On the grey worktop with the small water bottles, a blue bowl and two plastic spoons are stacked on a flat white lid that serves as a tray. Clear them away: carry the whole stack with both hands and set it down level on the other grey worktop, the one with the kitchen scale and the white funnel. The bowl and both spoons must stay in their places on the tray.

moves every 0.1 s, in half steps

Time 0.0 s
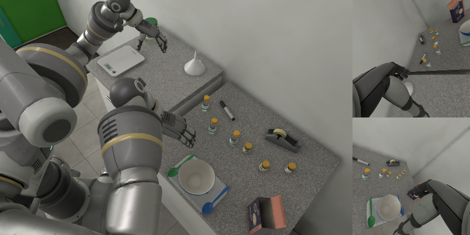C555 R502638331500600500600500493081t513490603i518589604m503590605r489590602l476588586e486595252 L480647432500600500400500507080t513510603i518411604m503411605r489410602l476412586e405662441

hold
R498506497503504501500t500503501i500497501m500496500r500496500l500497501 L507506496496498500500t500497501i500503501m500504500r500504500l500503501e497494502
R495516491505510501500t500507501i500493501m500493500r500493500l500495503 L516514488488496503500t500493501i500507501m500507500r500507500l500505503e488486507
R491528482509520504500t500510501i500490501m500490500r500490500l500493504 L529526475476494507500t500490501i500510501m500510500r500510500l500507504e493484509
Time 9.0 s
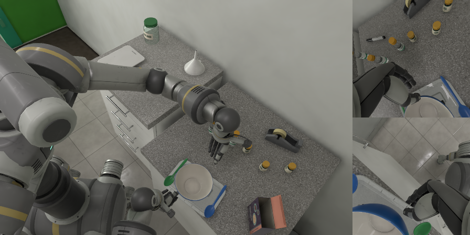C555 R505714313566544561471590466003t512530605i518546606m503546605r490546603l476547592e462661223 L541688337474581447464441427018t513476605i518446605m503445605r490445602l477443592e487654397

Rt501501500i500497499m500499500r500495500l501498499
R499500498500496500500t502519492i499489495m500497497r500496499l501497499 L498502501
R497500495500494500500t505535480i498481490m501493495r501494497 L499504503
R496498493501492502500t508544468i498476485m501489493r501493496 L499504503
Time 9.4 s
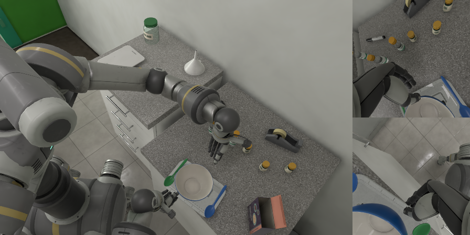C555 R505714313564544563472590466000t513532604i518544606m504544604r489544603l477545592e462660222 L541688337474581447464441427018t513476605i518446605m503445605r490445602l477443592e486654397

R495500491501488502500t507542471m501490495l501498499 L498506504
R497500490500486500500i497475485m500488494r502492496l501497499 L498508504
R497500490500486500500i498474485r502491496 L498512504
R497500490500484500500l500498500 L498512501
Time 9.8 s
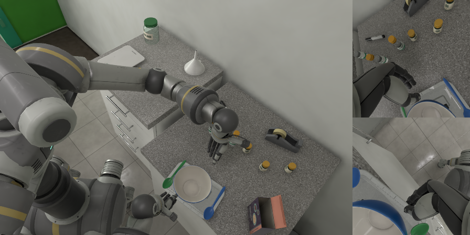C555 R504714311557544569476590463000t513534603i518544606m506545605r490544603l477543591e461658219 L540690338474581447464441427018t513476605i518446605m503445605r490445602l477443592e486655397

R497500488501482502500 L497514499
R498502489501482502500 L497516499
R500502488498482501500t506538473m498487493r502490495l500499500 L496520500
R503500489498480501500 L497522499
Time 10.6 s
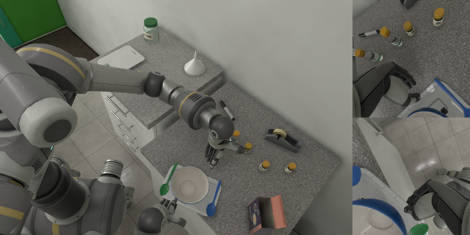C555 R504714307538544582486590458000t513534603i518544606m505544605r490544603l477541591e461650214 L539698337474581447464441427018t513476605i518446605m503445605r490445602l477443592e484659397

R501500495501488502500 L499518494
R501500495501490502500 L499514494
R502500496500492500500 L498510497
L499508498
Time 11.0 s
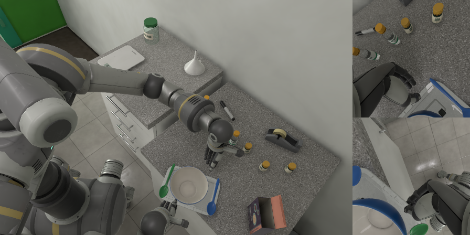C555 R504714306532543584489590458000t513534603i518544606m505544605r490544603l477541591e460649213 L538701336474581447464441428018t513476605i518446605m503445605r490445602l477443592e483660396

hold
R500500500499498503500
hold
Rt505538474r501489494l500499500
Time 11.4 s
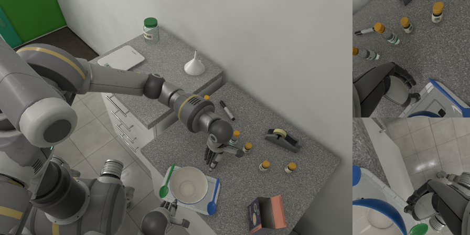C555 R504714306531544584489590457000t513534603i518544606m505544605r490544603l477541591e461648213 L539702336474581447464441427018t513476605i518446605m503445605r490445602l477443592e483660396

R498502501500500500500 L499502498
R498502501501500497500 L498512492
R497502499501500497500 L495522487
R499504498501500495500r503488494l500499500 L495528484
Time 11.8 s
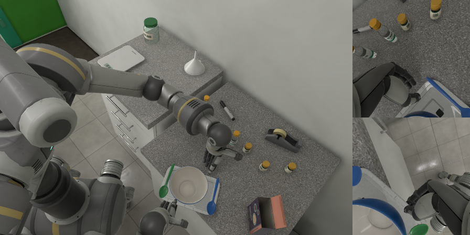C555 R504714306533542584491590458000t513533603i517544606m505544605r489544603l477540591e460649213 L538705334474581447464441427018t513476605i518446605m503445605r490445602l477443592e483662395

R499506498502500492500 L495526484
R499506498503500489500 L496524489
R500508500503500489500t505539473i498475485r501491495 L498524492
R500508500502500492500 L500518496
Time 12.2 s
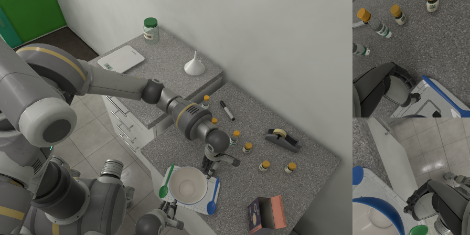C555 R504714306536537585498592460000t514533604i517544606m505543604r491542603l477539591e458651212 L537710332474581447464441428018t513476605i518446605m503445605r490445602l477443592e482664393

R500506500501500495500 L500512496e502498499
hold
hold
hold
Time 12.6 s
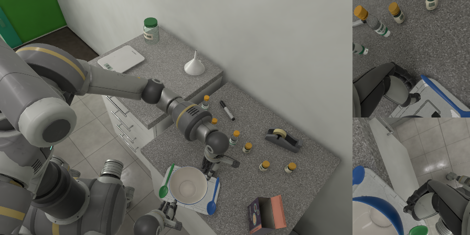C555 R504714306537536586501592461000t515533604i517544606m505543604r491542602l477539591e456652211 L537711331474581447464441427017t513476605i518446605m503446605r490445602l477443592e483664393

R500506500 Lm500500501
R500508500 L500502500
Lm500499501
R500508500498500501500t503539474r500492495l500499500 L500504500
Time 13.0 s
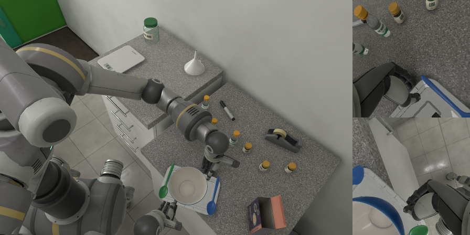C555 R504715306537536586501592461000t514533604i517544606m505543604r491542602l477539591e456652211 L537711331474581447464441427017t513476605i518446605m504446605r490445602l477443592e483664393

hold
hold
hold
L500502496m499497501
L498502492
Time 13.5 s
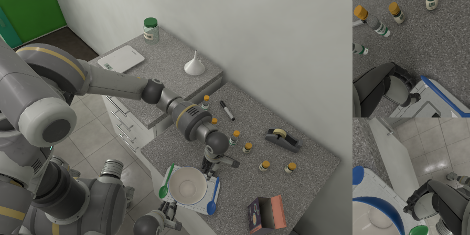C555 R504715306537536586501592461000t514533604i517544606m505543605r490542602l477539591e456652211 L537711331474581447464441427017t513476605i518446605m503446605r490445602l477443592e483664393

L495502487
R500506500 L493502485
L493502485
L495502487m500498500
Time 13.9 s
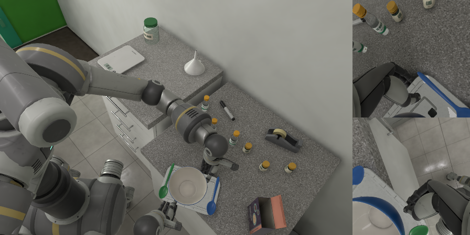C555 R504715306537536586501592461000t514533604i517544606m505543605r490542602l477539591e456652211 L536711329474581448464442427017t513476605i518446605m503446606r490445602l477443592e483664392

R500502500498500504500t502538474i497475486r502491495 Lm501498500
R500496500494500506500
R501490502492500507500
R503486501493500509500m499488492r500492495
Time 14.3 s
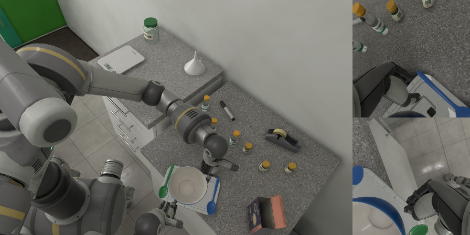C555 R504714306536540585498591458000t514534603i518544606m505544605r491543602l477539591e457651212 L536711328474581448464442427018t513476605i518445605m503446605r489444603l477443592e483664391

R503484501493500509500 Lr500502499
R501488502494500506500
R501494502t502537476m500488493l502500499 L501502497
Li500502500m500497501r500503499
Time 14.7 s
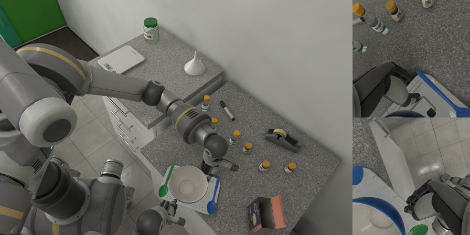C555 R504712306535543583495590456000t514534603i518544606m504544605r490544602l478539591e459649212 L536711328474581447464441427018t513476605i518445605m503446605r489444602l477443592e483664391

hold
Rr501490494l499501500
Lt500497500
Lt501492498m500498501
Rm500487492r503489494 Lt501491498
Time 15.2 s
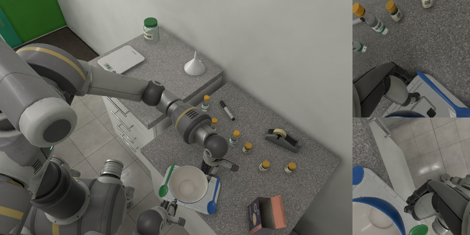C555 R504712306535543583495590456000t513534603i518544606m505544605r488543602l477540591e459649212 L536711328474581447464441427015t513473604i518445606m503446605r489444602l477443592e483664391

Lt501491498
Lt501492497
Rt502536476i496474485m501490494 Lt501492497
Lt501492497m500499501
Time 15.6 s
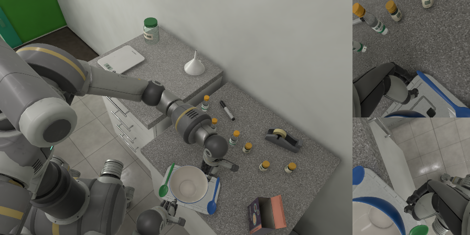C555 R504712306535543583495590456000t513534603i518544606m501544605r489543602l477540591e459649212 L536711328474581447464441427008t514466602i518445606m503446605r489444602l477443592e483664391

Rt501536476m503491495r502490494 Lt500494498i500501500
Lm500499500
hold
Rm500488493r503489494
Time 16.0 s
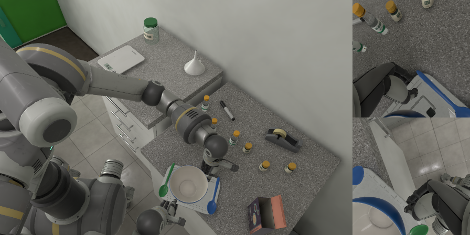C555 R504712306535543583495590456000t513534603i518544606m505544605r489543602l477540591e459649212 L536711328474581447464441427008t514466602i518444606m503446605r489444602l477443592e483664391

Rm499487492
Rm499486491r502490494
Rr500491495
R500498500 L499500498502500499500
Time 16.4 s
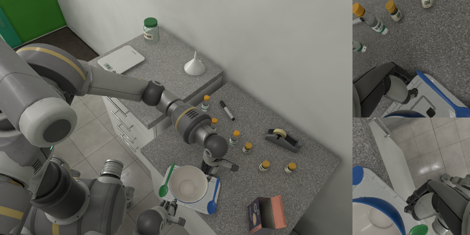C555 R504712306535543583495590456000t513534603i518544606m504544605r490544602l477540591e459649212 L536711328474581447464441427008t514466602i518444606m503446605r489444602l477443592e483664391

R500496500500498500500t501536477m501488493r502490494 L499494498
R500490500502498499500 L497486499503500498500
R498486501503500498500m502489494 L498478501505498497500
R498480504503500498500m503491495r500492495e500488496 L497472502i500504499
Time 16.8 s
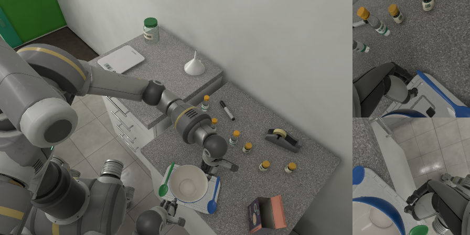C555 R504710306535541584497590457000t513534603i518544606m501544604r491543602l477540591e459649212 L535708328476583449464444426008t514465602i518443606m503445605r489443602l477443592e483664391

R496478505502498499500e502486496 L494468506
R493472511e504486500 L491466512502500499500t500496498
R489470516500498500500i496474484m502489493r501491495e508490502 L487466517502498499500
R486470523 L484468524i500503500
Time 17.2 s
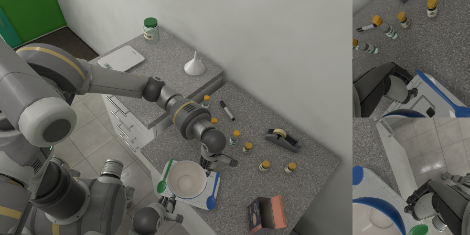C555 R503704308535540585498591459000t513534603i518544606m503544605r489544602l477540591e459646211 L534701330477583450464445425008t514465602i518443606m503445605r489443602l477443592e483661394

R481474530 L481474530500498500500
R478476537500498500500t501535477m503489494r503490494 L477476539500498500500
R475478540500496500500 L473476544500498500500e486482550
R473482544499496503500 L471482548501498502500e486472558
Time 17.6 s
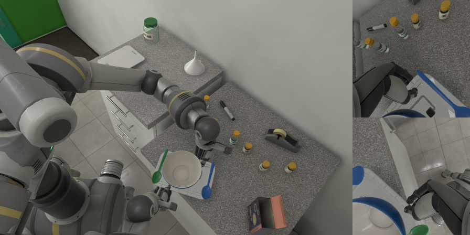C555 R498699315534539586499591459000t513534603i518544606m501544604r491544602l477540591e463647214 L529696338478583449464445425008t513465602i518443606m503445605r489443602l477443592e480660403

R473484549499496503500i496473484m503490494r500493496 L470484551501496502500e481478558
R471488552498496501500 L467488555e473488556
R471490552498496501500 L467488557500498500500e467490555
R468490556 L467488557500496500500e463488555
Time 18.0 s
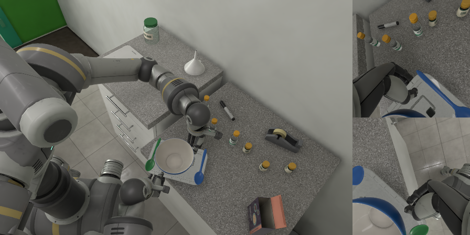C555 R492696326531540586499591458000t513534603i518544606m501544604r490544602l477540591e469650222 L522694349479583449466445424008t513465602i518443606m503445605r489443602l477443592e475656416

R467492557500496500500m503489494r501491495 L466490560
R468492559 L464492561501498502500
R468494559498496501500 L464494564501498502500
R466494560m502488493 L464494564500496500500
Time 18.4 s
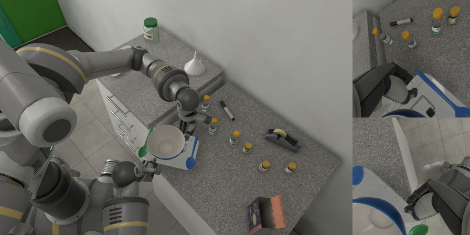C555 R485694338529540587500591458000t513534603i518544606m502544605r490544602l477540591e474654234 L514692362480583449468445423008t513465602i518443606m503445605r489443602l477443592e465653427

R467494562500496500500e526516566 L464494564
R467496562500496500500e524514567 L464494564500498500500
R466496560m498486492e520514568 L464496564501496502500
R466498560498496501500e514516571 L463496562
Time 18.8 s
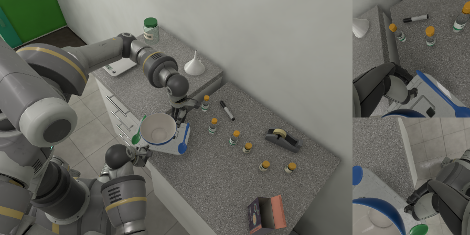C555 R477693351527540588501591458000t513534603i518544606m507544605r490544602l477540591e479658248 L506691376482583448470445422008t513465602i518443606m503445605r489443602l477443592e453647439

R466498560e512516570 L463496562500498500500
R468498559501496502500e509514569 L463498562500496500500
R468498559501496502500e505512567 L464498561
R468500556e501512567 L465500558501498502500
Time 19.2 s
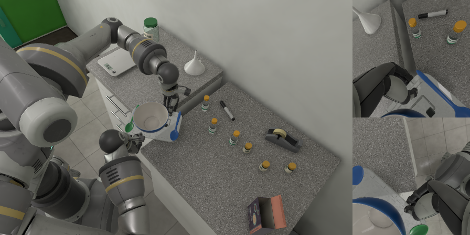C555 R470693364525540588502591459000t513534603i518544606m504544605r490544602l477540591e480661263 L498691389483583447472445422008t513465602i518443606m503445605r489443602l477443592e440636447

R467500555498496501500e498510567 L465502558501498502500
R469502554e496510563 L466502556499496503500
R470502551498496501500e486522558 L469502554
R472504547e474536550 L469504549
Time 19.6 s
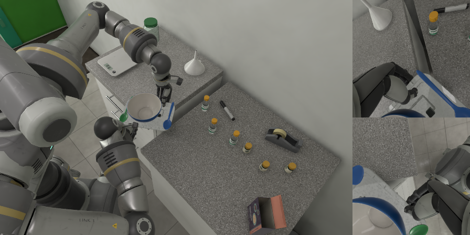C555 R463693375523540589503591458000t513534603i518544606m504544605r490544602l477540591e479665276 L491691401483583447474444421008t513465602i518443606m503445605r489443602l477443592e429624451

R473506544499496503500e468542547 L470506546500498500500
R475506540e465542542 L471508545501496502500
R477508539e463540539 L474510542499496503500
R478512534498498501500e462536534 L477512535
